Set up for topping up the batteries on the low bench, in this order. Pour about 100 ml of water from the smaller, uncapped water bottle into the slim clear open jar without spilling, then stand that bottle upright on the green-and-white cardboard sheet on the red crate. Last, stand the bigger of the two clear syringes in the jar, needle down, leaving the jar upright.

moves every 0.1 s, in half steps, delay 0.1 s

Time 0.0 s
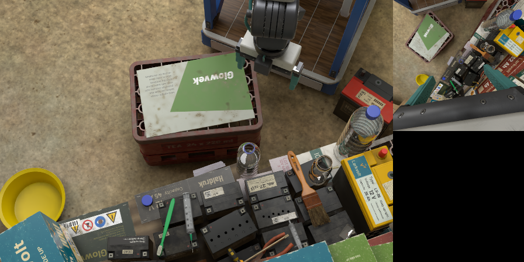C569 R522767383500600500590500455110

hold
R500506503497500500500
R498518507493498501500
R494536511487496503500
R490554516480496504500
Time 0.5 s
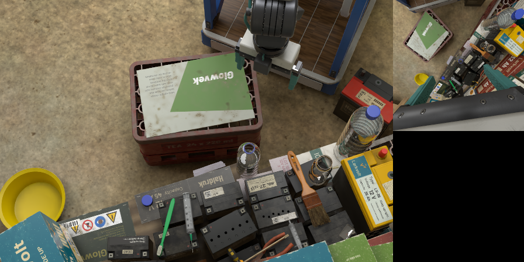C569 R522770384499600496590499456110

R487574522474494507500
R486590523470492508500
R484598522468490509500
R486600517467490510500
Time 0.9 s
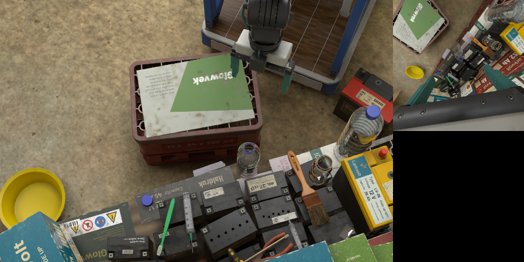C569 R519788388495597476592495462110

R488602513467490510500
R488604513468488512500
R488602508469486513500
R491602502468484512500
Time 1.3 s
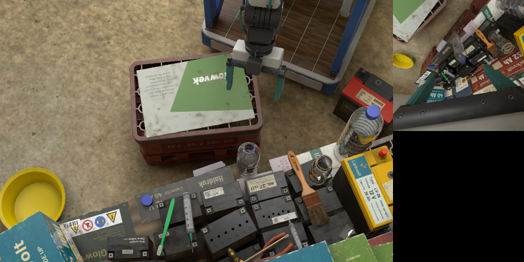C569 R516810391491588453596495471110

R493602498467484510500
R495602494464482510500
R498600491461482510500
R499594490460484506500
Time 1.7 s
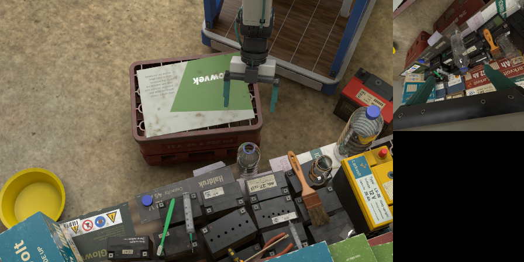C569 R515833390492572432599497485110

R499588487459486504500
R500582484457490506500
R501572486460492506500
R501558489464492505500
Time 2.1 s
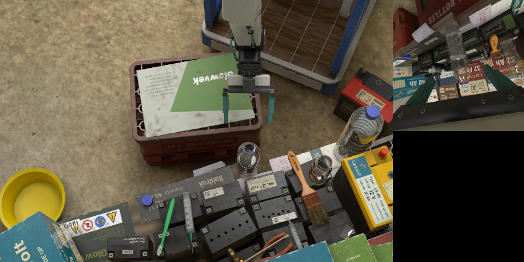C569 R515851387496548412600499495110

R498542491473496502500
R500528494483498502500
R502514496490498501500
hold
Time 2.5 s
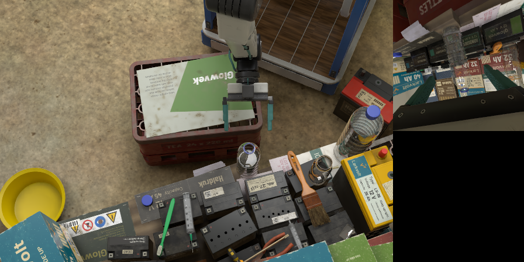C569 R515859386498532405600500498110

hold
hold
R499504490
R499508474500500500492
R499516453
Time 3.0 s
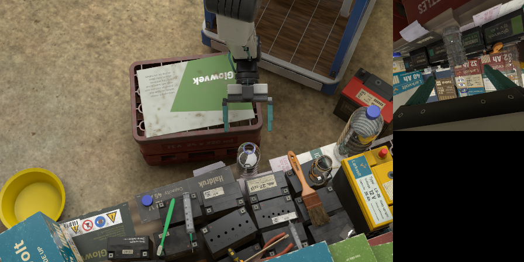C569 R515860385499531405600500498110

R499522438500500500488
R499524432
R497520433
R500516442
